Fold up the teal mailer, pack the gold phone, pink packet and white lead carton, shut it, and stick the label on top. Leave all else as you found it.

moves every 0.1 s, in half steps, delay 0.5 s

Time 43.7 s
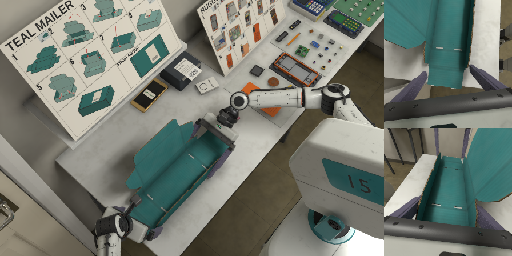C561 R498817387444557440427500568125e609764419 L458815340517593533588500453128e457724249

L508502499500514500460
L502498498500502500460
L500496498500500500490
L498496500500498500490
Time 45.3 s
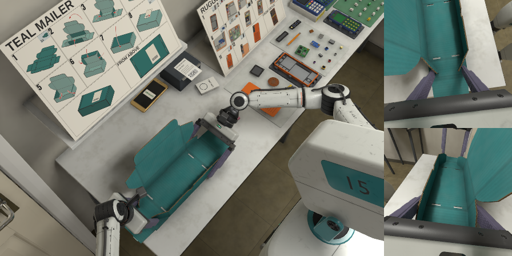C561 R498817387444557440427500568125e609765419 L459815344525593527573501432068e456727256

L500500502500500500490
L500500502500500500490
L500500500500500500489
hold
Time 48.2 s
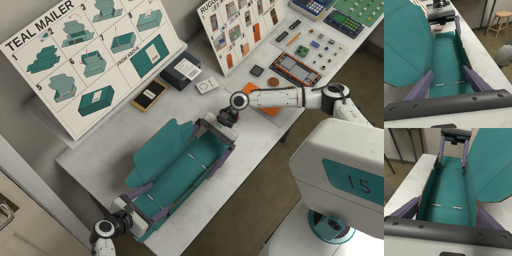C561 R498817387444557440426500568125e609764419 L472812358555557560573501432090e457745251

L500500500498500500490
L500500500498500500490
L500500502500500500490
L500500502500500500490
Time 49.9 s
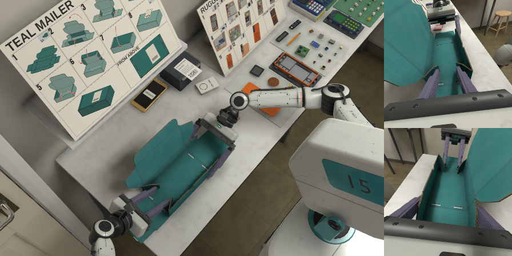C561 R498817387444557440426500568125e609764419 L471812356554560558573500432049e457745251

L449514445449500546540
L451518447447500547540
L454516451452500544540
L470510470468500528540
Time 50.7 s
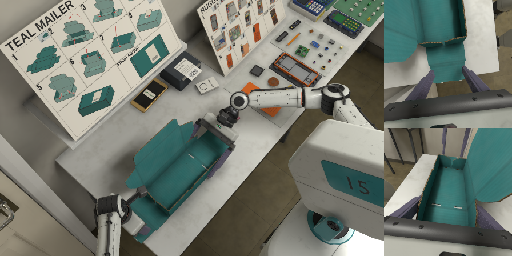C561 R498817387444557440426500568125e609765419 L449814333501600502574501432089e457720260

hold
hold
L500522502
L500540502498500500476
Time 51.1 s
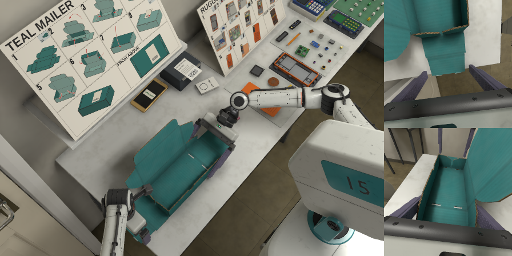C561 R498817387444557440426500568125e609765419 L448814332499600500573501432127e457719263

L498532502
hold
L500502500
hold
hold
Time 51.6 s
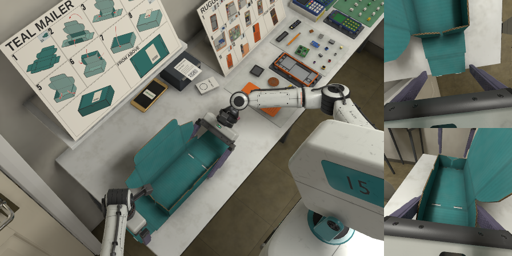C561 R498817387444557440426500568125e609765419 L449817332500600500573500432127e456721264

L500500500
L502492502
L502480502
L503470504
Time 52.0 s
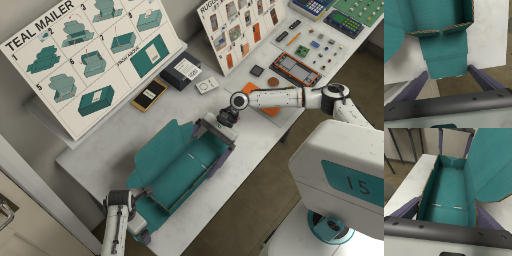C561 R498817387444557440426500568125e609765419 L448820332500600499573500432113e456721265

L505464507
L509458511
L514456516e504478501
L519454523e505476507
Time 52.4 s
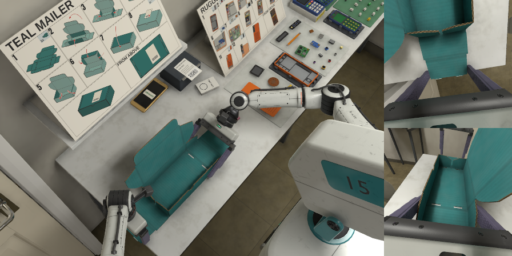C561 R498817387444557440426500568125e610765419 L448818332499600499573500432113e456721264

L525456528e507476511
L528458532e506480515
L528464532502500498515e506482517
L519478521
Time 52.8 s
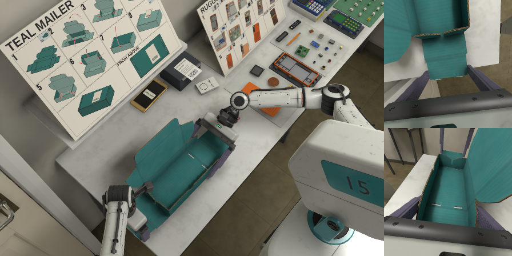C561 R498817387444556439426500568125e610765419 L449811333499600498573500432113e457717264

hold
L501500504
L498502502502500500500
hold
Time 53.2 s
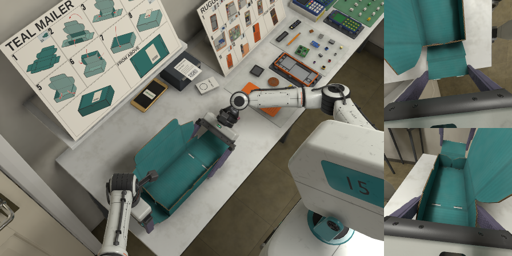C561 R498817387444557440426500568125e610764419 L455800339499600498573499432113e458712268

L497500496500494500460
L486498482502466500460
L476496467506434499460
L469494460508418499500e501492448
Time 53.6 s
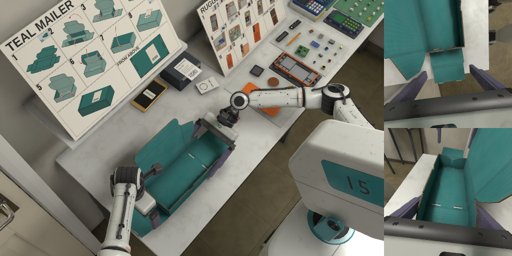C561 R498817387444557440426500568125e609764419 L456799341500600499573500432128e459712269

L469496458506416499460e503490450
L471500460504416499460
L471506460504418499460e499520449
L473516460506418501460
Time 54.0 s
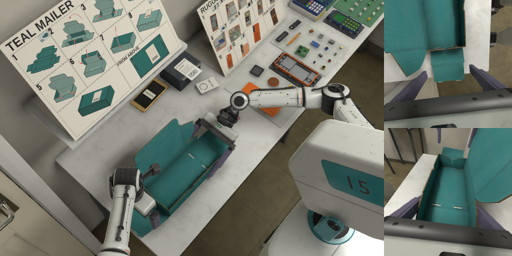C561 R498817387444557440426500568125e609764419 L454799338499600501584501446117e458712263

L475524462506416501500
L476530467506416499473
L480532469506422499500e500528470
L489520480502452500500
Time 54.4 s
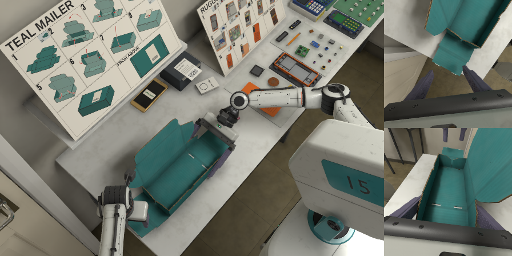C561 R498817387444557440426500568125e609764419 L447799328497600506599502514088e458713252

L497506494500482500500
hold
hold
hold
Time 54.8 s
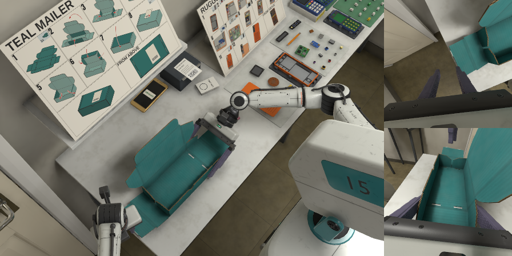C561 R498817387444557440426500568125e609764419 L442804321494600508577500563048e459718244

hold
L503534506
L509562511
L514540516
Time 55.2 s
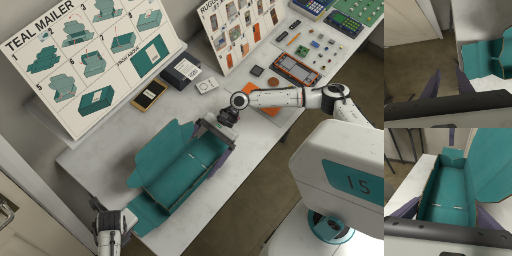C561 R498817387444557440426500568125e609764419 L442805320493599507567500574044e459718243

L519496523
L527460528
L532442535
L541440544e502468529
L546446549e503466539
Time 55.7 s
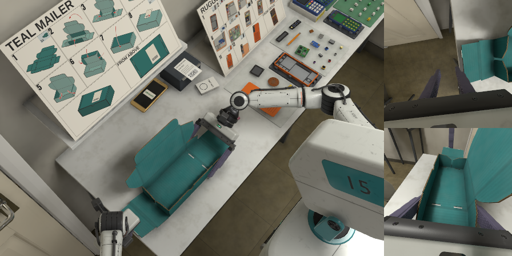C561 R498817387444557440426500568125e609764419 L443813321493600507567500574044e458721247

L551458553e504468547
L555470558
L555482560
L553494559
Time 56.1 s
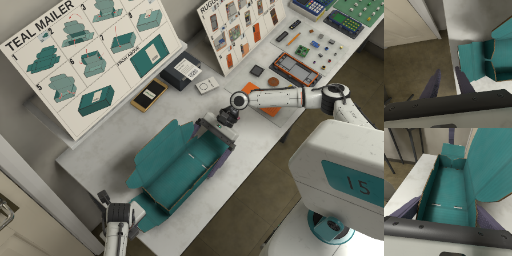C561 R498817387444557440426500568125e609764419 L448804327492599507567500574044e458716251

L547506553
L541518544
L532532535e505506541
L525544528e503512535
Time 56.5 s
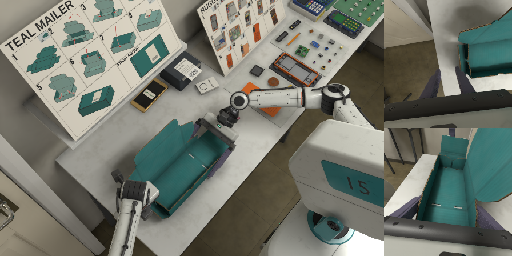C561 R498817387444557440426500568125e609765419 L459795339492599507567500574044e458711263

L516554518e500522528
L510560513e499526524
R498504500500502500500 L505564507
L502562500500500500490
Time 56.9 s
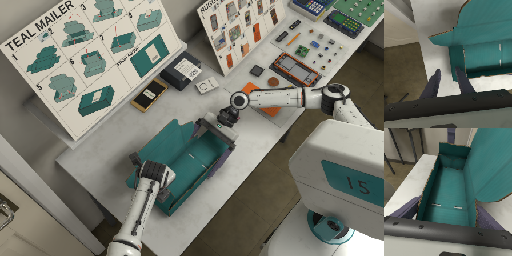C561 R498817387444556439426500568125e609765419 L469798349492599506567501574044e460711275

L495546495
L489526490500500500476
L487512488
L489504488500500500473
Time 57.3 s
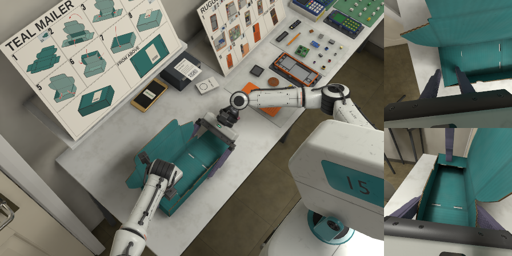C561 R498817387444557439426500568125e609764419 L472809353492599507567500574044e460716280

L493500493
L498502498
hold
L498502500
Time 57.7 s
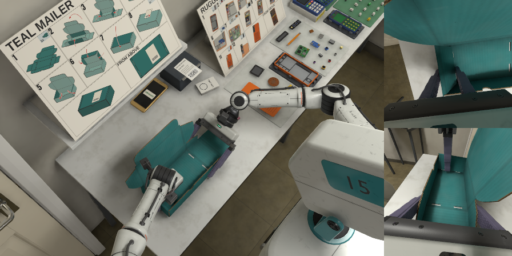C561 R498817387444557440427500568125e610765419 L471817352493599507567500574031e459720280

hold
hold
L498490498
L496478497500500502495
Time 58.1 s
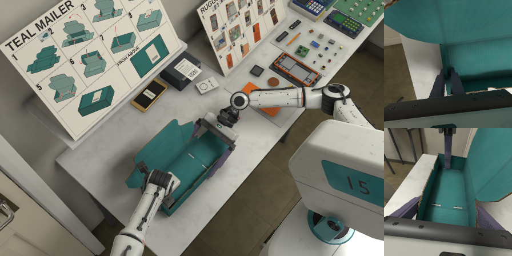C561 R498817387444557440427500568125e610765419 L470817350493599508567499574016e458720278

L498480500
L498492500500500500495
hold
L500498502500500500497
hold
L500500502500500500497
L500512502500500498497
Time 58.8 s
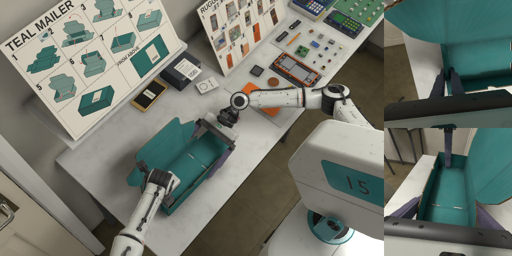C561 R498817387444556439427500568125e610765419 L470814350492599507567500574013e458719277

L502526502
R500504500 L502532502502500498497e499512506
L504532503e501508508
L504538501e499516506
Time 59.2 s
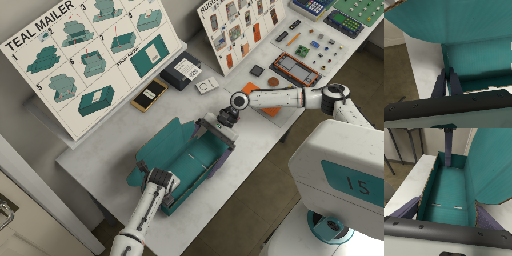C561 R498817387444556439427500568125e610765419 L470814350492599507568500574010e459718278

L504542501
L504542501
L504534499
L504518499
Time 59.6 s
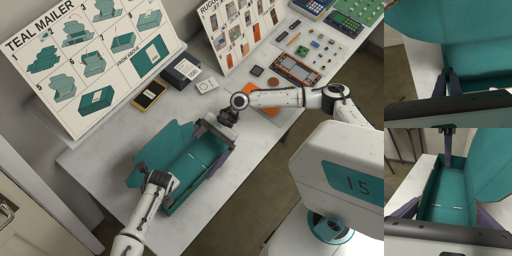C561 R498817387444557440427500568125e609764419 L469817350492599507568500573009e459719279

L504502499498498498521
L504498501
L504498501
hold
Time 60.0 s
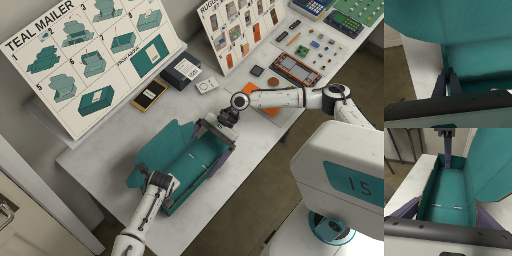C561 R498817387444557440427500569125e609765419 L469819350491599508568500573009e458720279

hold
hold
R498504500502500500510 L500500500500500498470
hold
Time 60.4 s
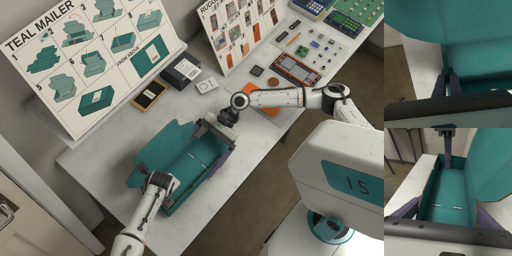C561 R499817387444557440427500568125e610765419 L470818350492599508567500574029e459720279

L500500500500500500500
hold
hold
hold
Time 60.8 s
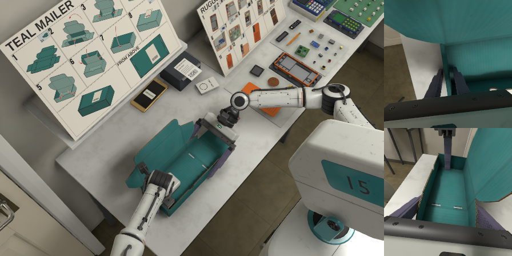C561 R499817387444557440427500568125e610764419 L470818350493599507567500574030e458720279

R507502507509500491500 L500502500
R521502521523500477500 L500506500
R534500535535500468500 L500508500
R537498541539500467500
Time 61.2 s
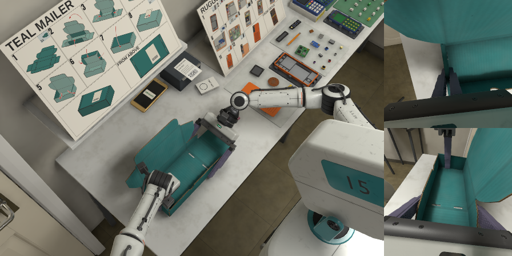C561 R498817387444557440427500568128e610764419 L470818350493599507567500574009e458720279

R535496539537500467500
R535498537537500465500
R528498530530500472472e469458504
R512498516e482476502
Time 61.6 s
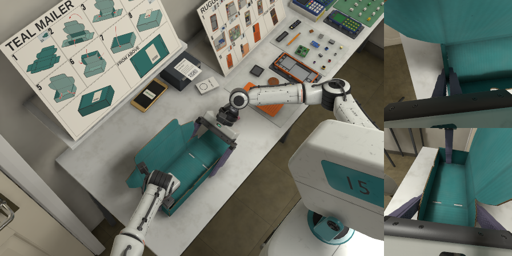C561 R504817392456576452427500568128e608757422 L470818350493599507568500574008e458720279

R503500504503500496500
hold
hold
hold
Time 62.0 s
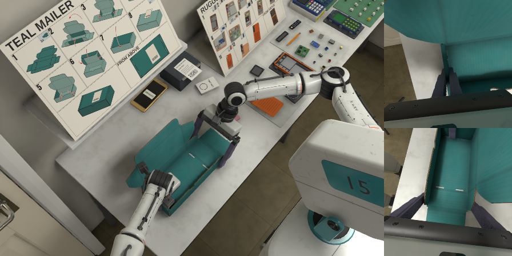C561 R510817399473592471427499568128e603746424 L470818350493599507568500574008e458720279

hold
hold
R498500500500500500490
R498498500500500500490
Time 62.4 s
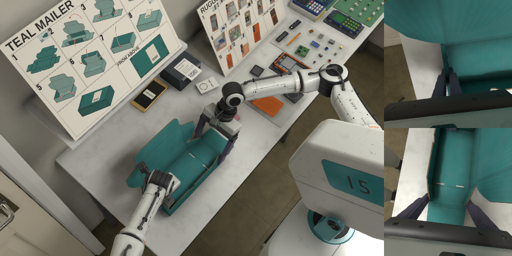C561 R510817399474593473427500568100e602745424 L470818350493599507568500574008e458720279

R498496500500500500490
R498494500500500500490
R500496500500500500490
R500498500500500500490
R500500500500500500490
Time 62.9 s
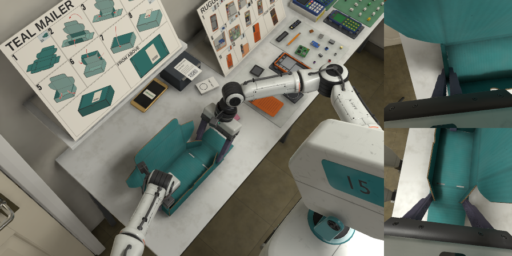C561 R510816399474593473427500568090e602745424 L470818350493599507567500574008e458720279

R498500500500500500490
R498500500500500500490
R498500500500500500490
R500500500500500500490
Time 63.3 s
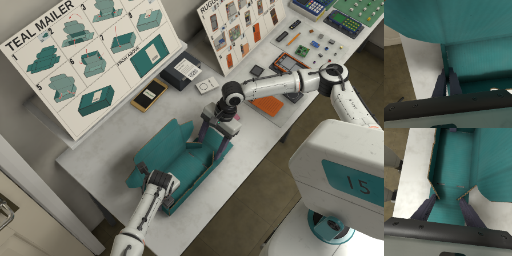C561 R510816399474593473427500568071e602745424 L470818350493599507567499574008e458720279

R500500500500500500490
R500500500500500500494
hold
hold
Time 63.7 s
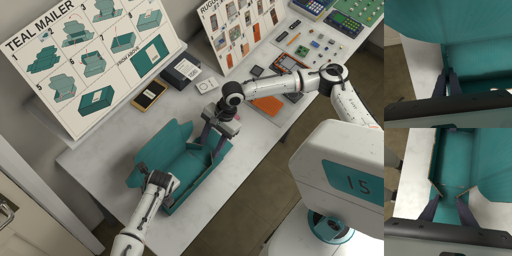C561 R510816399474593473427500568051e602744424 L470818350493599507567500574008e458720279

L500508498
R493500493493500507500
R482498481482500516500
R475498472475500523500
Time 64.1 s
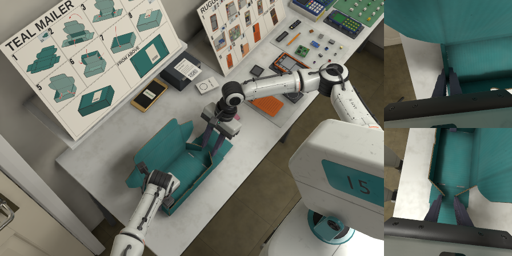C561 R510815399474593473427500568035e602744424 L470818350493599507567500574008e458720279

R473496472472500527500
R471494472472500527500
R470494470472500527500
R466494465470500526500
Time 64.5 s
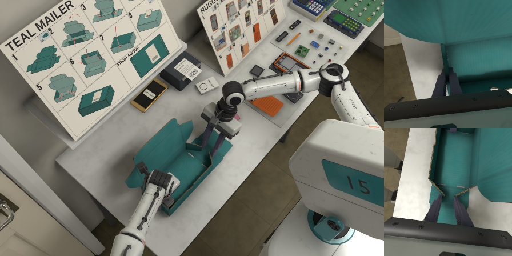C561 R509815398471591470427500568035e604747424 L470818350493599507567500574008e458720279

R465494463470500528500
R472496470477500521540e504536486
R488498486490500511540
R496498497497500504540
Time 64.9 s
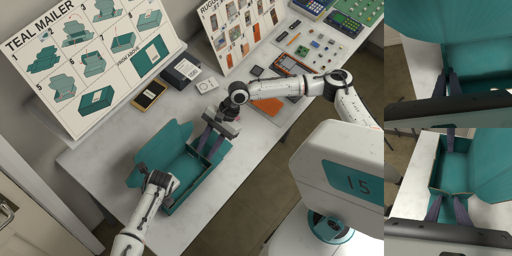C561 R504814392456576453427500568035e609755423 L470818350492599507567500574008e458720279

R500500500500500500540
R500502500500500500540
R500502500500500500527
hold
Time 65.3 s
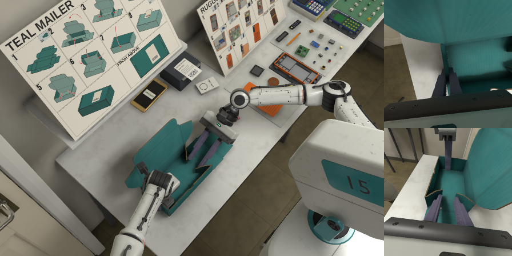C561 R498813386444557440427500568035e609762420 L469818350493599507567500574008e458720279

hold
hold
hold
R500502500500500498490
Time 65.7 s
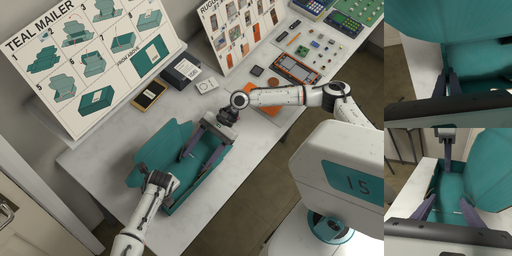C561 R498813385444557440427499568075e610763420 L470818350492599507567500574008e458720279

R500502500500500498490
R500502500500500500490
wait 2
R498500500500500500490
R500500500500500500490
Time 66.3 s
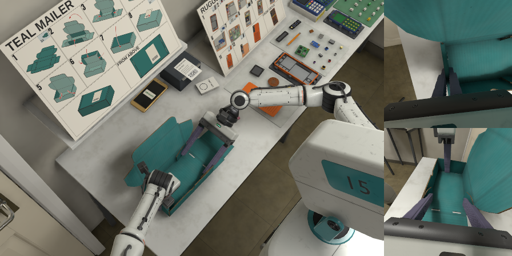C561 R498813386444557440427500569091e610762420 L470818350492599507568500573008e458720279

R500500500500500500490
R498500500500500500490
R498500502500500500490
hold
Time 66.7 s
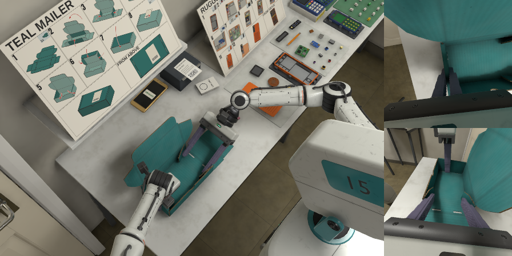C561 R498813386444557440427500568071e610763420 L470818350492599507568500574008e458720279

R500500500500500500497
hold
hold
R512500514509498491500
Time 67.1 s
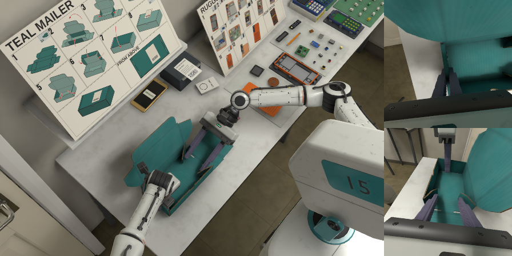C561 R498813386444557440427500568051e610763420 L470818350492599507567500574008e458720279

R535496537526498475500
R551492557539500463500
R558490562544500459503
R556498562544500457540e474426515
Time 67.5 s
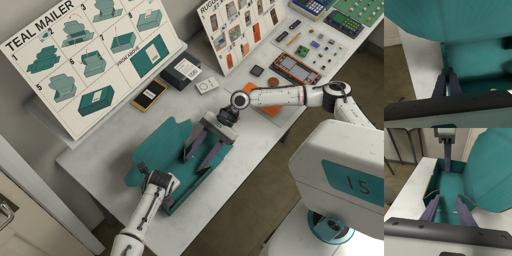C561 R498813386443557440427500569047e610763420 L470818350493599507567500574008e458720279

R553510558547500454540e459438507
R549516553551500452540e440450498
R547518553553500453540e429460490
R537514541541500463540e443472490
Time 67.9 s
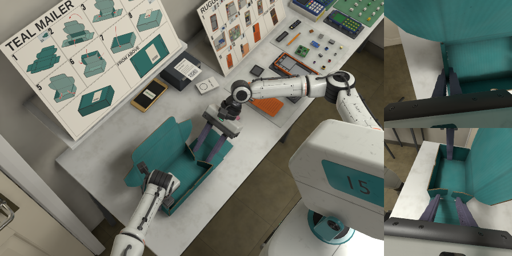C561 R507811396460581457427499568048e609750424 L470818350492599507567500574008e458720279

R517506520519500480537 Le500502500
hold
hold
hold
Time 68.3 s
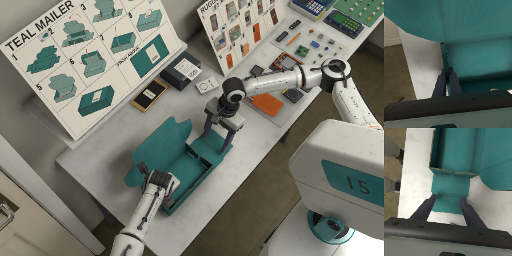C561 R519814408491599491427499568091e598738424 L470818350492599507567500574008e458720279

hold
hold
R498502498
hold
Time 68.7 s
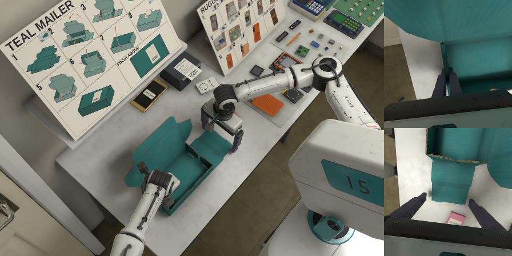C561 R521815411500600500427500568128e594736424 L470818350492599507567500574008e459720279

R498502500
hold
hold
R499518504
R499534508500500500476
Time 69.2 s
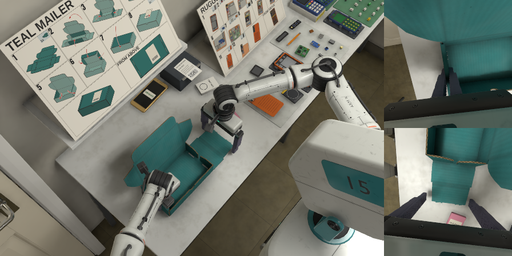C561 R521815410500600500427500568128e594736423 L470818350493599507567500574008e459720279

R499528506
hold
R500502500
R500500500
R500492500
R498482498
